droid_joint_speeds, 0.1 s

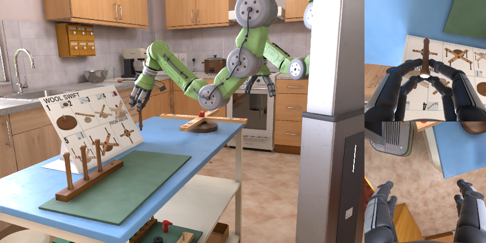R joints 11 -25 83 61 108 163 82, 454 -264 979, 1 3 -100, 97 23 2, 126, tips 18 -74 147, 18 74 147, -18 74 147, -18 -74 147. L joints 21 13 20 98 122 133 55, 552 416 984, 33 28 -90, -63 78 1, 8, tips 18 12 146, 18 -12 146, -18 -6 146, -18 4 146. Torso joints 743. Base. Camera -626 1009 1209, 80 -56 -22, -58 -81 -3

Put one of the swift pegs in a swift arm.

[0.00, 0.00, 0.00, 0.00, 0.00, 0.00, 0.00, 0.00, 0.000, 0.000, 0.000, 0.000, 0.000, 0.000, 0.000, 0.000, 0.000, 0.000, 0.000, 0.000, -0.45, 0.30, -0.08, -0.31, -0.04, -0.09, 0.23, 1.00, 0.000, 0.000, 0.000, 0.000, 0.000, 0.000, 0.000, 0.000, 0.000, 0.000, 0.000, 0.000, 0.000, 0.000, 0.000, 0.00]
